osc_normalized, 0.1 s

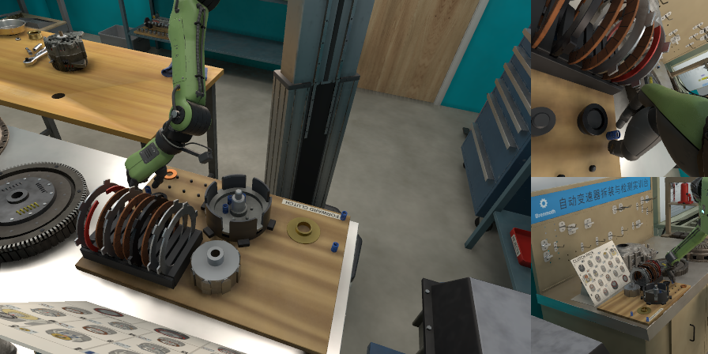R 111 -587 42, -33 -7 -94, 22 -98 0, 11, tips 15 28 124, 15 66 126, 7 43 74, -10 41 66. Base. Camera 750 -599 617, -67 34 -66, 40 91 7

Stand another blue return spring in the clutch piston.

[0.000, -0.002, -0.003, 0.000, 0.000, 0.000, 0.74, 0.000, 0.000, 0.000, 0.000, 0.000, 0.000, 0.000, 0.000, 0.000, 0.000, 0.000, 0.000, 0.000, 0.000, 0.000]
